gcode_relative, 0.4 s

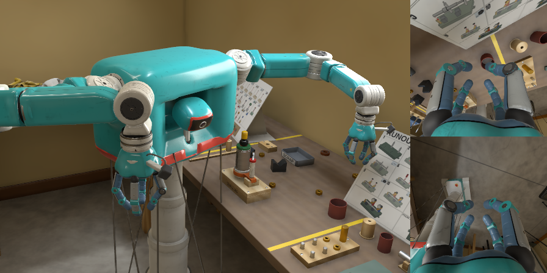R 352 -390 321, 0 1 -100, -74 -67 -1, 28, tips 0 -21 123, 21 0 123, 0 21 123, -21 0 123. L 456 420 195, 0 0 -100, 100 -6 0, 36, tips 0 25 123, 24 0 123, 0 -25 123, -24 0 123. Base. Camera 943 -842 771, -63 68 -38, 73 69 3

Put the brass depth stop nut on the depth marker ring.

T2 G91 G1 X-18.8 Y55.9 Z38.6 A0.0 B0.0 C-2.7 S36.2
M100 (base) 0.4 0.0 0.0
